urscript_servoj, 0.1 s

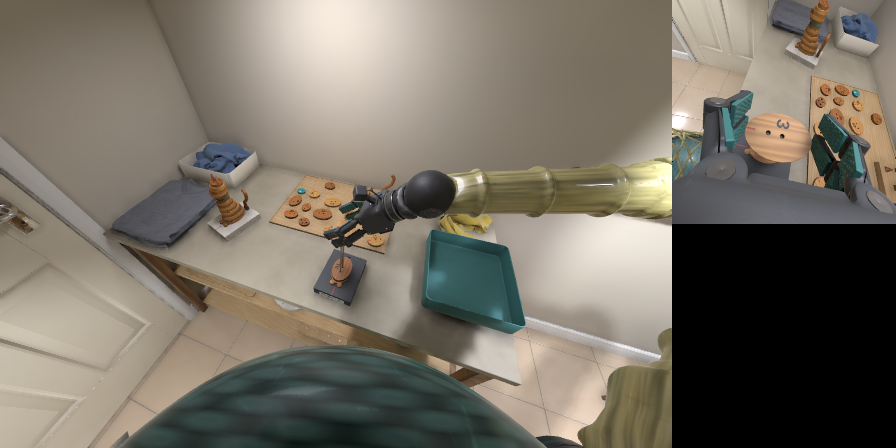R joints 109 53 77 141 79 37 26, 518 21 241, 24 70 -67, 95 -32 0, 84. Torso joints 607. Base. Head 4 46. Camera 130 5 656, 69 5 -72, 7 -100 0
servoj([1.8945, 0.9215, 1.3366, 2.4642, 1.3771, 0.6460, 0.4536])
rq_move(63)
set_torso([0.607])
set_base([0.000, 0.000, 0.0000])
set_head([0.0706, 0.8108])

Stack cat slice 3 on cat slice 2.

servoj([1.8908, 0.9229, 1.3337, 2.4668, 1.3685, 0.6449, 0.4568])
rq_move(85)
set_base([0.000, 0.000, 0.0001])
